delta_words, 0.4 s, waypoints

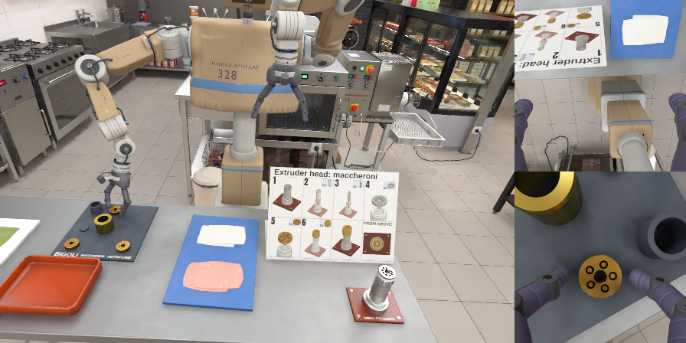R -478 741 890, -19 94 -29, -84 0 54, 55, tips 0 -36 146, 0 36 146. L 84 331 840, 0 100 0, -100 0 2, 126, tips 0 75 146, 0 -74 147. Base. Camera 766, 3 53 85, 100 -6 0

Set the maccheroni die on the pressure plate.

R down 2 away 1 tipaway 0 close 6t500505500i500495500 L right 0
